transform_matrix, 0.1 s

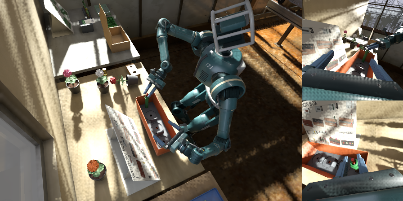R 481 96 177, 61 53 -59, 66 -75 0, 26. L 426 367 206, 64 -76 -7, -77 -64 2, 110. Base. Camera 579 788 1045, -11 -59 -80, -99 11 5
right matrix: 0.442 0.659 0.608 0.481 0.390 -0.752 0.531 0.096 0.808 0.002 -0.590 0.177; gripper: 0.026
left matrix: 0.064 -0.766 0.640 0.426 -0.038 -0.643 -0.765 0.367 0.997 0.025 -0.070 0.206; gripper: 0.110
base: 0.000 0.000 0.000

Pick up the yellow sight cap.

right matrix: 0.443 0.659 0.608 0.476 0.391 -0.752 0.531 0.092 0.807 0.002 -0.591 0.183
left matrix: 0.064 -0.765 0.640 0.426 -0.038 -0.643 -0.765 0.367 0.997 0.025 -0.070 0.205
